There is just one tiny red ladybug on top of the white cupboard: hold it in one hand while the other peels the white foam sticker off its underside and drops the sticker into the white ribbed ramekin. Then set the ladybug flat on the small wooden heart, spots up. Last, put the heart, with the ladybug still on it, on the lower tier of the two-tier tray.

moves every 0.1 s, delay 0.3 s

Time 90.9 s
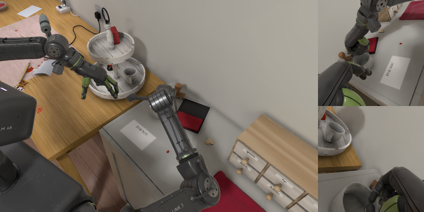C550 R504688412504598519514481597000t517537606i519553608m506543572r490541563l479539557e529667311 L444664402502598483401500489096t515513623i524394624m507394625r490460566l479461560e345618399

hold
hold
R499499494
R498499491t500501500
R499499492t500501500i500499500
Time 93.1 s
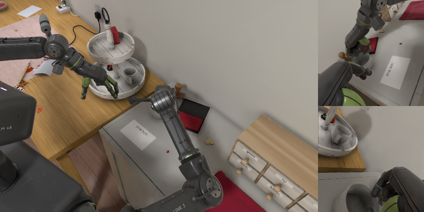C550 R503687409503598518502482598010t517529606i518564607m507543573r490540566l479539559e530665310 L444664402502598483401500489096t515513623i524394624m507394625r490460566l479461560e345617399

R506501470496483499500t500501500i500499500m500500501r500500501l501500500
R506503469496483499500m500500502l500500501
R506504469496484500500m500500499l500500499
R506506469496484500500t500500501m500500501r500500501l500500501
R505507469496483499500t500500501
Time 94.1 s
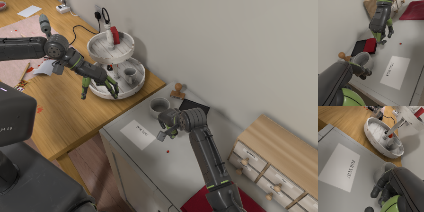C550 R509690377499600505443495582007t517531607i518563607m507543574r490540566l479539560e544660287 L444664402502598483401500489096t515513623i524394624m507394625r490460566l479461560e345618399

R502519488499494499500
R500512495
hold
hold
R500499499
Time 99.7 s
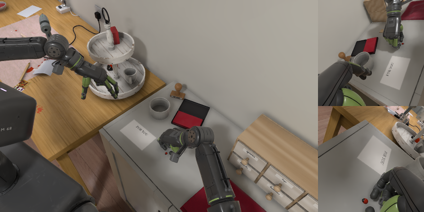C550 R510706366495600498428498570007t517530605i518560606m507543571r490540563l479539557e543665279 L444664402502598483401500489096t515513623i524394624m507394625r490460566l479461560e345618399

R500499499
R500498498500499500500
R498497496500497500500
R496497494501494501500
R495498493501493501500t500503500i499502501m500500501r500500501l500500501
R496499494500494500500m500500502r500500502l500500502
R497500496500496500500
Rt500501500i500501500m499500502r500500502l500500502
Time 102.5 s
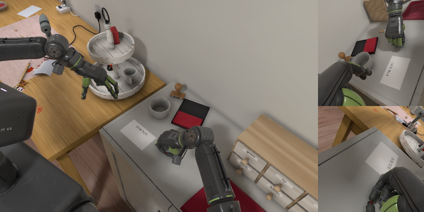C550 R508706364495600498421497561000t517536606i519556608m506543574r490540566l478539559e543665279 L444664402502598483401500489096t515513623i524394624m507394625r490460566l479461560e345618399

Rl501500497
Rm500500497r500501498l501501498
Rr500501498
Rm500500498l500501499
hold
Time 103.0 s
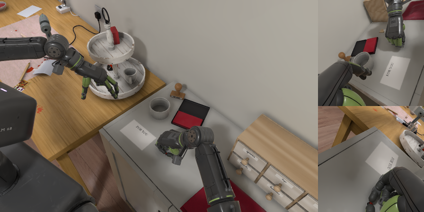C550 R508706363495600498421497561000t517535606i519554608m506543571r490540563l479539557e543665279 L444664402502598483401500489096t515513623i524394624m507394625r490460566l479461560e345618399

hold
R500499499
R500498499
R500496499
R499495499
R499494499
R500494499
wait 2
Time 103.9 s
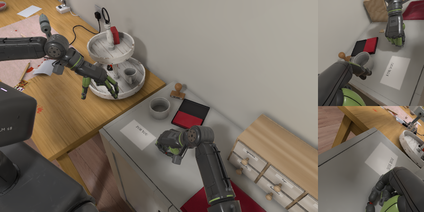C550 R508705363495600498421497561000t517535606i519554608m506543569r491541561l479540556e543665279 L444664402502598483401500489096t515513623i524394624m507394625r490460566l479461560e345618399

hold
R502498500500502500500
R504496501500506500500
R508495502500511500500
R512495503500515500500
R515496504500517500500
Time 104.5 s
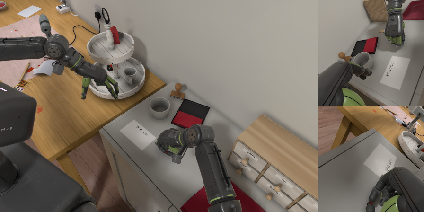C550 R508704363495600498422497562000t517535606i519554608m506543569r491541561l479540556e544664279 L444664402502598483401500489096t515513623i524394624m507394625r490460566l479461560e345618399

R516496505500518500500i500497499
R517496505500518500500
R518497505500518500500
R518498505500518499500
R518498505500518499500
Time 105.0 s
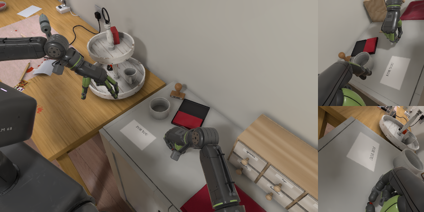C550 R515702366494600499442497581000t517535606i519554608m506543569r491541561l479540556e545663275 L444664402502598483401500489096t515513623i524394624m507394625r490460566l479461560e345618399

R518498505500518500500
R519498506500518500500
R519498506500518499500
R519498506500518499500
R519498506500518500500
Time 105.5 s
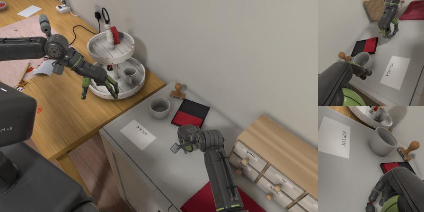C550 R525701369494600501472498596000t517535606i519554608m506543569r491541561l479540556e545662272 L444664402502598483401500489096t515513623i524394624m507394625r490460566l479461560e345618399

R519499506500518500500
R519499506500518499500
R519499506500519499500
R519499506501518499500
R519500506501518499500
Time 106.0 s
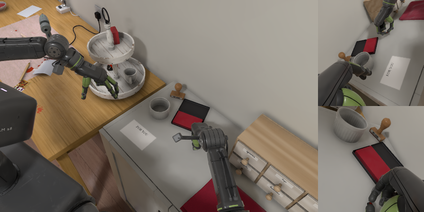C550 R536700373494600502506498600000t517535606i519554608m506543569r491541561l479540556e545662273 L444664402502598483401500489096t515513623i524394624m507394625r490460566l479461560e345618399

R519500505500518500500
R517500505500516500500e499500510
R513500504500511499500
R509500502500507499500
R504500501
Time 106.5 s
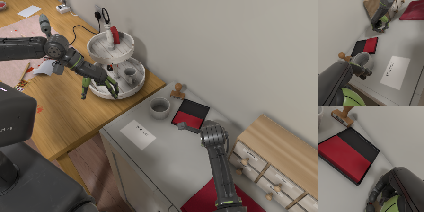C550 R547701376496600504540498592000t517535606i519554608m506543569r491541561l479540556e544664276 L444664402502598483401500489096t515513623i524394624m507394625r490460566l479461560e345618399

R501499500
hold
hold
R500501498500500500500
R500503496
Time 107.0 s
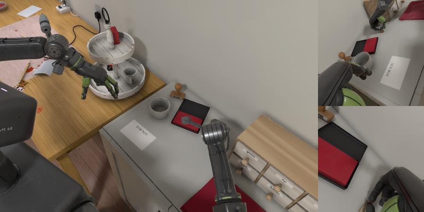C550 R552701378497600505551497586000t517535606i519554608m506543569r491541561l479540556e544664278 L444664402502598483401500489096t515513623i524394624m507394625r490460566l479461560e345618399

R500505496
R500505497
hold
hold
hold
R499500499
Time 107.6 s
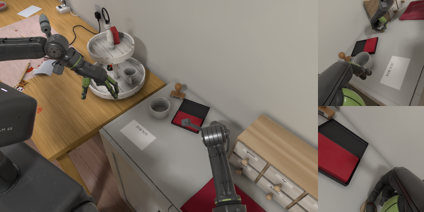C550 R552703377497600505551497586000t517535606i519554608m506543569r491541561l479540556e544665277 L444664402502598483401500489096t515513623i524394624m507394625r490460566l479461560e345618399

R499501500
R499501500
R499501500
R499501499
R500501499
R500499499
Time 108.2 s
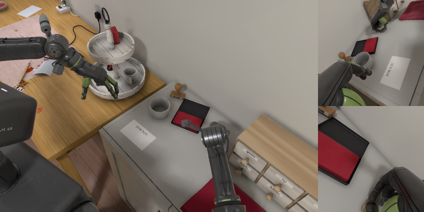C550 R552704377497600505551497586000t517535606i519554608m506543569r491541561l479540556e544665277 L444664402502598483401500489096t515513623i524394624m507394625r490460566l479461560e345618399

hold
hold
hold
hold
hold
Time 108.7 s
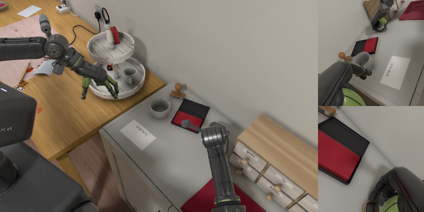C550 R552705377497600505551497586000t517535606i519554608m506543569r491541561l479540556e543665277 L444664402502598483401500489096t515513623i524394624m507394625r490460566l479461560e345618399

Rt500502500
Rt500501500i500499499
Rt500499500i500501500
Rt500497500i500503500
Rt500495500i499505500
Rt500492500i499511500m500500502r500500502l500500501
Rt500495500l500499502
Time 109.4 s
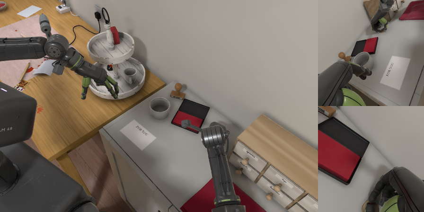C550 R552705377497600505551497586000t517534606i519554608m506543569r491541561l479540556e543665277 L444664402502598483401500489096t515513623i524394624m507394625r490460566l479461560e345618399

Ri499507500m500500502r500499503l500499503
Rm500500504r499500502
Rr499500502
R499498499r500500502l500500501
hold
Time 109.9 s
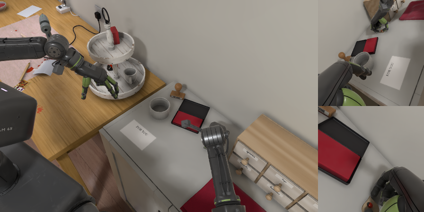C550 R552705377497600505551498586012t517527606i518565608m506543571r491541563l479540558e543665277 L444664402502598483401500489096t515513623i524394624m507394625r490460566l479461560e345618399

R500497499t500497500i500504500
R500494499t499491501i499509500
R500491499
R500488499t499494500
R500485499
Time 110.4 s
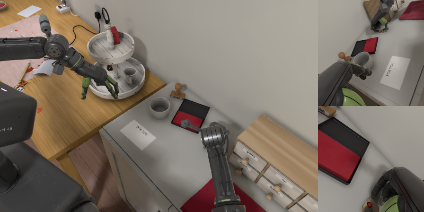C550 R552704377497600505551498586014t517527606i517567608m506543574r490540566l478539559e543665277 L444664402502598483401500489096t515513623i524394624m507394625r490460566l479461560e345618399

R500485499
R500486499
R500490499
R500495499
hold
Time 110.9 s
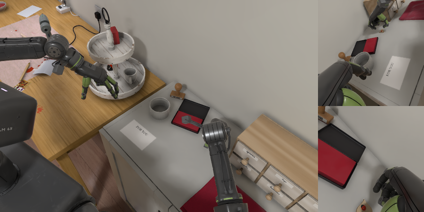C550 R552698377497600505551497586026t516518607i516575608m506543574r490540566l478539559e544663278 L444664402502598483401500489096t515513623i524394624m507394625r490460566l479461560e345618399

hold
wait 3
R498499500
hold
R499499499
hold
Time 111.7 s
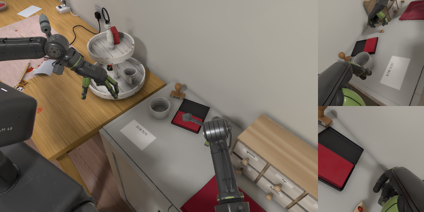C550 R552696377497600505551497586026t516518607i516575608m506543574r490540566l478539559e545662278 L444664402502598483401500489096t515513623i524394624m507394625r490460566l479461560e345618399

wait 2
Li498500500m499511501
Li495500500m498536491
Li493500499m499555469
Li493500499m500549455
Lm502527463
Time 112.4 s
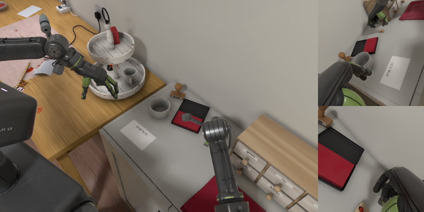C550 R551696377497600505551497586026t516518607i516575608m506543574r490540566l478539559e545662278 L444664402502598483401500489096t515513623i523394624m506400626r490460566l479461560e345618399

Lm501508481
Lm500502493
Lm500500494
L500499499t500498501i500504502
R497495496500501500500 L507499498500499500500t500488501i500518498
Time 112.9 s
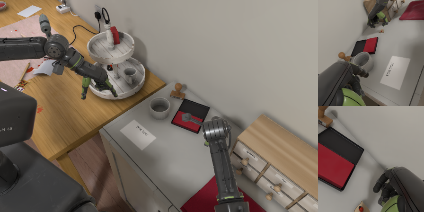C550 R551696377497600505551497586026t516518607i516575608m506543574r490540566l478539559e545662278 L444664402502598483401500489072t515512623i515394623m506456580r490460566l479461560e345618399

R493490491501502500500 L517500496500497500500i500518497
R490484484501503498500 L530501493500495500500t500488500i500513494
R487479477501503497500 L541502491500493500500t500490496i501512485
R486476472501504497500 L547502489500492500500t500488489i501512487e546486513
R487477470501505497500 L548503488500493500500t501487484i501510490
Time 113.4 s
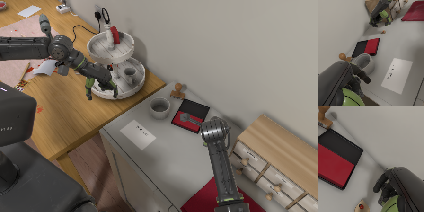C550 R549693374498600505552497585026t516518607i516575608m506543574r490540566l478539559e545662277 L450664401503598483401500486052t515502624i515412622m506456574r490460566l479461560e348617400

R489479468501505496500 L548503488500493500500t501490486i500502497
R491480467501505496500 L547504489500493500500t500493494i500502499
R495481466502506496500 L547504489500493499500t499499502i501505499m500500499r500500499l500500499
R499482465502506496500 L547504489500493499500t500498499i500501500m501500500r500500501l500501500e550495498
R506483466501506496500 L546504488500493500500e551495494
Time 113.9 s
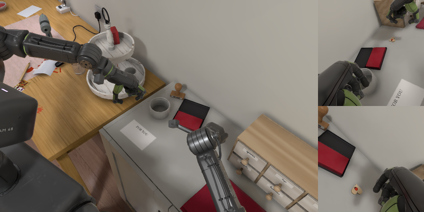C550 R543682359505600508559490580026t516518607i516575608m506543574r490540566l478539559e547658266 L476666396504598482404499473028t516484608i516425608m506456574r490460566l479461560e372611406

R513484469501506496500 L546504488501493500500t501499496r500500501e550498491
R519487472501505496500 L547506488501493499500t501498498e548502489
R523488475501504497500 L546505489500493499500m499500500e548504486
R525490474501504497500 L546506489500494499500t500499500e549506482
R524491472501504497500 L545507489500494499500e547508479
